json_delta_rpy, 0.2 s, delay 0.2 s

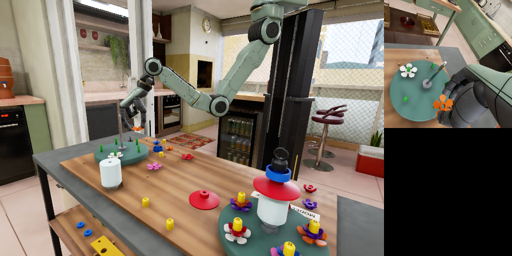R 684 -16 131, -17 6 -98, 94 -30 -18, 35, tips 19 28 148, 31 82 150, 8 82 149, -14 51 70. Base. Camera 725 826 345, -33 -91 -26, -94 33 3

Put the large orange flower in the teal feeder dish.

{"arm": {"position": {"x": 0.4, "y": -0.6, "z": -0.1}, "grip": 0.17}}
